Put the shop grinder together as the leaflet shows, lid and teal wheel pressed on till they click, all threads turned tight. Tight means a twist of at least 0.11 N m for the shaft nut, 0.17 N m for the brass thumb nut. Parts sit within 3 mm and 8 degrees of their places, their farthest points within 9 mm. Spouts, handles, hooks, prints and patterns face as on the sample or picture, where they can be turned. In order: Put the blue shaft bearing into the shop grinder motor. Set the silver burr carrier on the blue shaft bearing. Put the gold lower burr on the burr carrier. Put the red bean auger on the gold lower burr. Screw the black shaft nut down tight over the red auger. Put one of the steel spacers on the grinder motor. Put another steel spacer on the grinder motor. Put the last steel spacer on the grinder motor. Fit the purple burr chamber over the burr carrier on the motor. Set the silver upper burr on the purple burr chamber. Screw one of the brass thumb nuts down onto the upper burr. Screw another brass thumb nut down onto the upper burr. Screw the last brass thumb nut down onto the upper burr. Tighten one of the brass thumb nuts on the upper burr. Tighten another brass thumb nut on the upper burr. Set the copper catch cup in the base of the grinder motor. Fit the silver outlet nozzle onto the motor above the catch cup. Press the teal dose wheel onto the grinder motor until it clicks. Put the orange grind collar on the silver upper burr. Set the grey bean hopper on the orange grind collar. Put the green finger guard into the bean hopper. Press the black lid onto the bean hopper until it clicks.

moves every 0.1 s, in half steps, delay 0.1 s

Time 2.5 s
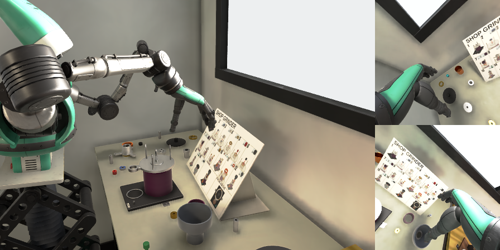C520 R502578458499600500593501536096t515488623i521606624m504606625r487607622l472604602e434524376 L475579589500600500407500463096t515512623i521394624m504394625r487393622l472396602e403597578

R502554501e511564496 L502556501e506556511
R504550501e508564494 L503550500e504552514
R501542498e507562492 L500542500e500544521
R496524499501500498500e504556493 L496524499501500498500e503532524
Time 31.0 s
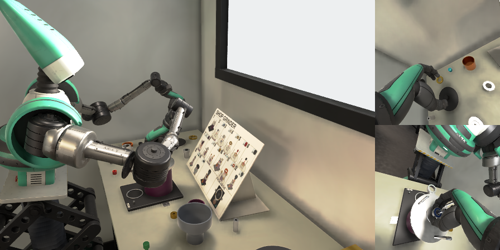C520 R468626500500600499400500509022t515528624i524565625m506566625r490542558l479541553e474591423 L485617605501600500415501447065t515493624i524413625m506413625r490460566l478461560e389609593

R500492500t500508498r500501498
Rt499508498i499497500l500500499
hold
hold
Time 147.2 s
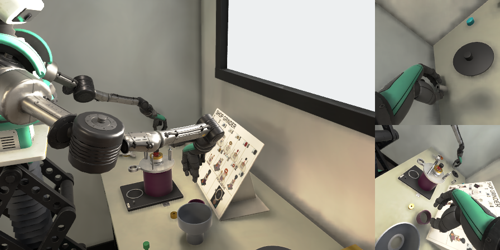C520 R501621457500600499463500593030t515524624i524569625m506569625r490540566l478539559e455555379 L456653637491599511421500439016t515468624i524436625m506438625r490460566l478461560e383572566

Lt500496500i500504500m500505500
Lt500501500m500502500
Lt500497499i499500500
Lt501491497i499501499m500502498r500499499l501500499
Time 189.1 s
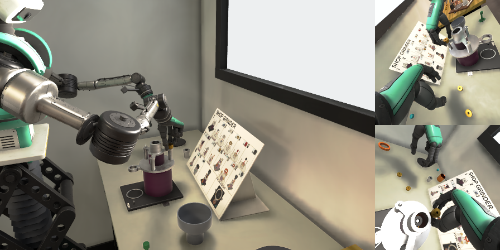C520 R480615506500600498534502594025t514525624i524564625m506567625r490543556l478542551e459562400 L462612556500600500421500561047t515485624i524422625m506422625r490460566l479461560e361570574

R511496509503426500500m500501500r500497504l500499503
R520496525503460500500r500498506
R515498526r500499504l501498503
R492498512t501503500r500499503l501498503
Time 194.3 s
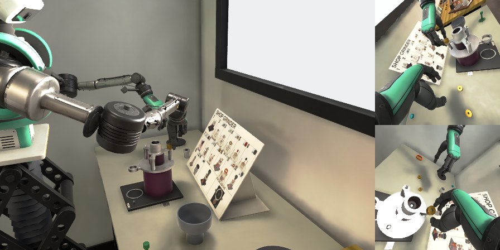C520 R484615508499600499492501600026t515526624i524568625m506566625r490540566l479539559e462557404 L462612556500600500421500561047t515485624i524422625m506422625r490460566l479461560e361570574

R465500504m500502501
R457500500i500501500
R464500487t506506500
R480498465t507509500
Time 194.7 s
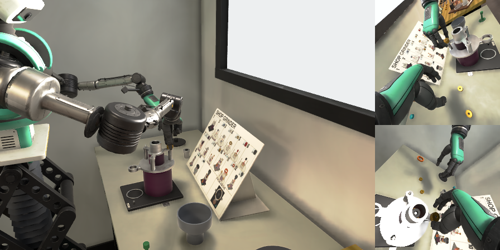C520 R478615508500600499492501600034t511519625i524567625m506568625r490540566l479539559e462558405 L462612555500600500421500561047t515485624i524422625m506422625r490460566l479461560e362570574

R505498457t504508499
R522500474t500501500
R536500492e505492504
R544502498m500493498
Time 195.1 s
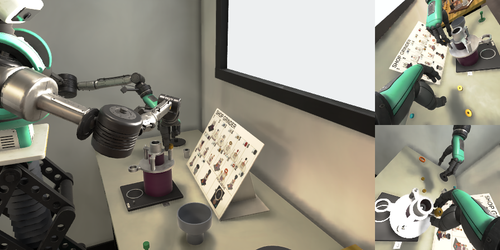C520 R479615503500600500491500600028t516527624i524568625m507574627r490540566l479539559e461558399 L462612556500600499421501561047t515485624i524422625m506422625r490460566l479461560e361570574

R534502513t499499500m500492498
R518502537i499495499m500494498
R496500541i499493499m500499500
R476498524i499498500m500501500
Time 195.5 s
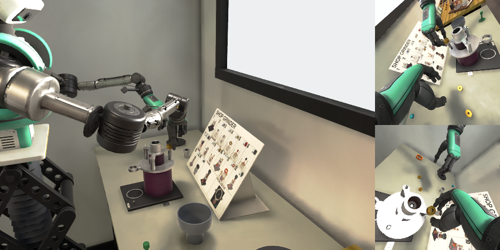C520 R484615508499600499492501600026t515526624i524568625m507566625r490540566l479539559e462557404 L462612556500600500421500561047t515485624i524422625m506422625r490460566l479461560e361570574

R465498504m500502501
R457498500
R464500487t507505500i500501500
R477500465t508509499
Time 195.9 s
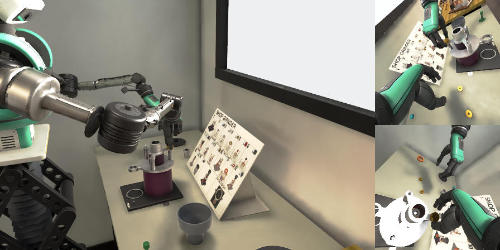C520 R478615508500600499492501600034t510518625i523567625m507567625r490540566l479539559e462557405 L462612555500600500421500561047t515485624i524422625m506422625r490460566l479461560e362570574

R502500457t505509499
R523498473t501502500
R536500492t499499500
R544502498m499494498
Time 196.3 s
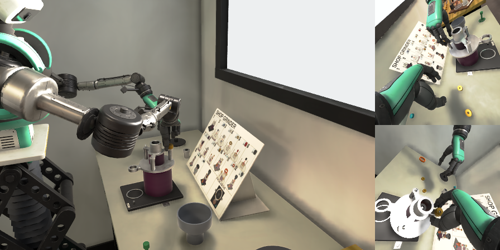C520 R479615503500600500491500600028t517528624i523568625m507574627r490540566l479539559e461557399 L461612556500600499421501561047t515485624i524422625m506422625r490460566l479461560e361570574

R535502499i500499500m499492497e505492512
R522500495t499499500m499494497
Ri499492499m500499500
Ri499490498m500501501
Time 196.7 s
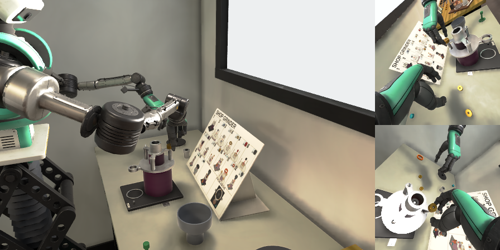C520 R484615503499600500491500600029t515526624i525575626m506566624r490540566l479539559e462556401 L462612556500600500421500561047t515485624i524422625m506422625r490460566l479461560e361570574

Ri499489498
Ri498487498
R501502511i498486497
R498500536i498486497
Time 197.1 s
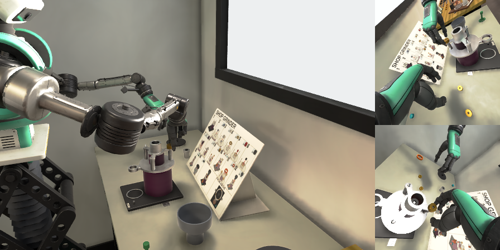C520 R484615504499600500492500600029t515526624i524573626m506567625r490540566l479539559e462556401 L462612556500600499421500561047t515485624i524422625m506422625r490460566l479461560e361570574

R489500541i499488497
R476498522i500496499
R465500504i501505501
R459500499t503504500i501507502
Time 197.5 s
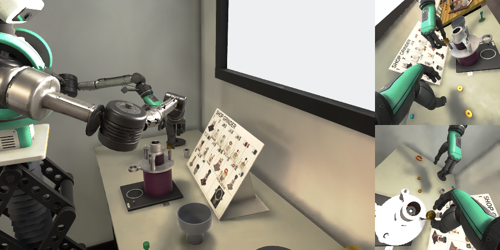C520 R482615509500600499492501600026t511522624i523560623m506567625r490540566l479539559e462557406 L462612556500600500421500562047t515485624i524422625m506422625r490460566l479461560e362570574

R462500489t506506500i501507502
R480500465t507509500
R505500457t504508499
R525500474t501501500
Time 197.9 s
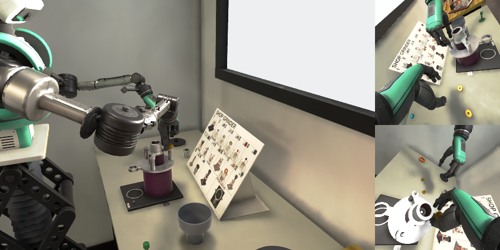C520 R477615504500600499492501600026t516527625i524568625m506568625r490540566l479539559e461557401 L462612556500600499421500561047t515485624i524422625m506422625r490460566l479461560e361570574

R536500492t499499500
R543500500m499493498
R534500513m499492498
R518500537t499499500i498495499m500494498e508494543
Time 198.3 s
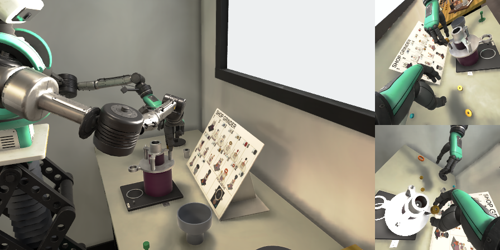C520 R482615504499600500491500600029t516527624i526573626m506569625r490540566l479539559e461557400 L462612556500600499421500561047t515485624i524422625m506422625r490460566l479461560e361570574

R496500541i498493499m500499500
R476500524i499498500m500501501
R465500504m500502501
R457500500i500501500
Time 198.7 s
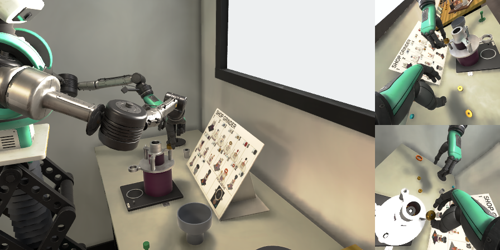C520 R482615509500600499492501600030t510522625i523567625m506567625r490540566l479539559e462557406 L462612556500600500421500561047t515485624i524422625m506422625r490460566l479461560e362570574

R464500487t507506500
R480498465t508509499
R505498457t505508499
R522500474t501501500
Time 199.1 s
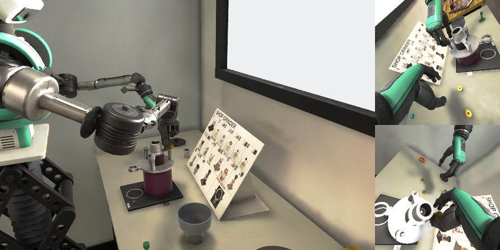C520 R477615504500600499492501600026t516526624i523568625m506568626r490540566l479539559e461557401 L462612556500600499421500561047t515485624i524422625m506422625r490460566l479461560e361570574

R536502492t499499500
R543502500t498498500m499493498
R534500513m499492498
R518500537i499495499m500494498
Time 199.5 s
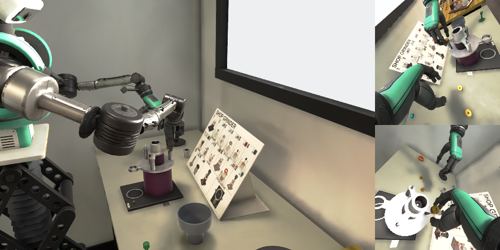C520 R482615504499600500491500600030t516526624i525573626m506569625r490540566l479539559e461557400 L462612556500600499421500561047t515485624i524422625m506422625r490460566l479461560e361570574

R496500541i499494499m500499500
R476500524m500501500
R465500504i500500501m500502501e502494491
R457500500i500501500
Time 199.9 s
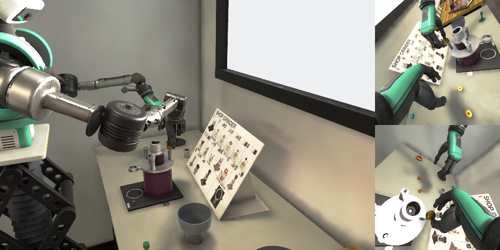C520 R482615509500600499492501600029t510522624i523567625m506567625r490540566l479539559e462557406 L462612556500600500421500562047t515485624i524422625m506422625r490460566l479461560e362570574

R464500487t508505500
R476498464t511508500
R504498456t507509499
R523500473t501502500
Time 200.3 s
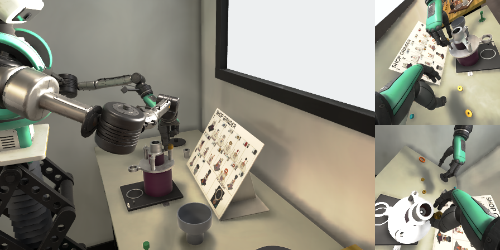C520 R477615504500600499492501600027t516526624i523568625m506568626r490540566l479539559e462557401 L462612556500600499421500561047t515485624i524422625m506422625r490460566l479461560e362570574

R536502492t498499500m500497499
R543502500m499493498
R535500514m499491497
R518500537m499493497
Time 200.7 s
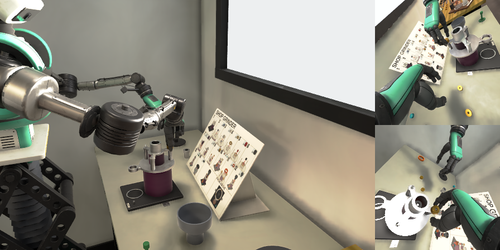C520 R482615504499600500491500600030t516526624i525573626m506569626r490540566l479539559e461556400 L462612556500600499421500561047t515485624i524422625m506422625r490460566l479461560e361570574

R495500543i499494499m500499500
R475498523i500498500m500502501
R465498504
R459500499t503504500
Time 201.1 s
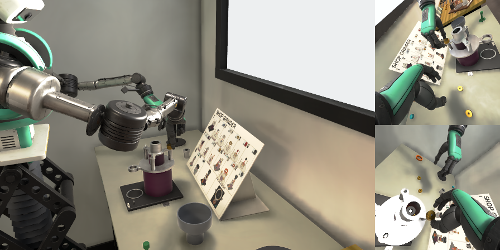C520 R482615509500600499492501600031t511521624i524567625m506567625r490540566l479539559e462557406 L462612556500600500421500562047t515485624i524422625m506422625r490460566l479461560e362570574

R465500488t506507500i500501500
R477500465t508510499e498492459
R504500456t504509499
R523500473t500501500
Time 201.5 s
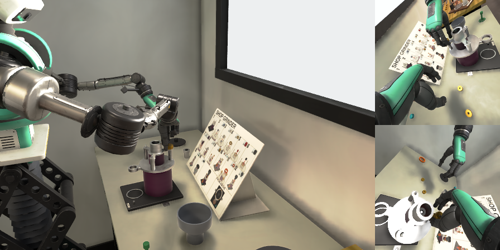C520 R476615504500600499492501600026t516527624i524568625m506568625r490540566l479539559e462557401 L462612556500600499421500561047t515485624i524422625m506422625r490460566l479461560e361570574

R536500492t499498500
R544500498t498497500m500493498
R527500505500480500500i500499500m500491498
R501500514498446499500i499495499m500492498
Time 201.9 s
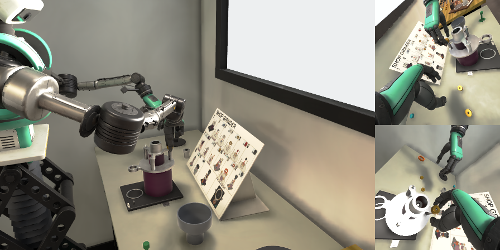C520 R482615503499600500490500600031t515526624i525574626m506570625r490540566l479539559e462556400 L462612556500600499421500561047t515485624i524422625m506422625r490460566l479461560e361570574

R483500517498418499500i498492499m500499500
R485498511500406500500i499492499
R495498503500404500500i499498500m500502501
R499498502500404500500i500501500
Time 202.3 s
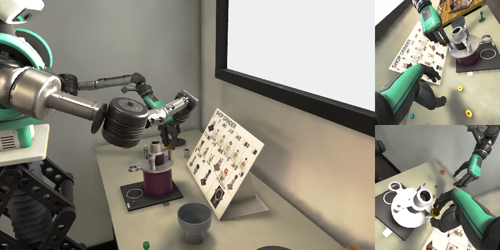C520 R481615505500600499439500579026t515526624i523566625m506567625r490540566l479539559e462557412 L462612556500600500421500561047t515485624i524422625m506422625r490460566l479461560e362570574

R499500502500424500500m500501500
R499502502500460500500
R500504500
hold
